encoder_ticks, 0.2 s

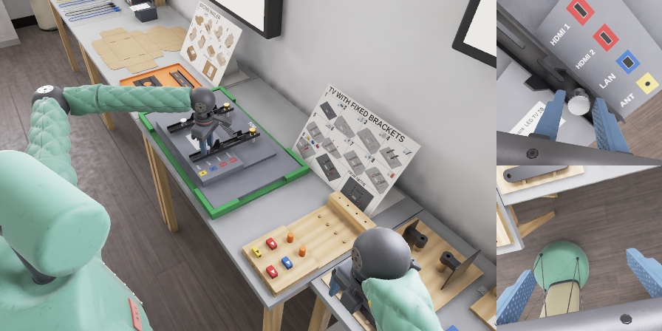R joints 103 68 -79 134 -71 103 -112, 519 -293 290, 0 0 -100, 0 -100 0, 110. L joints 68 82 -68 119 87 -92 -23, 604 509 92, 0 0 -100, -86 -51 0, 34. Torso joints 577. Camera 161 -462 1019, 39 61 -69, 84 -54 0
3221,2822,1145,3567,1244,3217,776,110,2821,2985,1277,3407,3042,1007,1790,34,577

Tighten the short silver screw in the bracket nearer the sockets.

3221,2822,1145,3567,1244,3217,776,110,2821,2985,1278,3406,3043,1006,1786,39,577
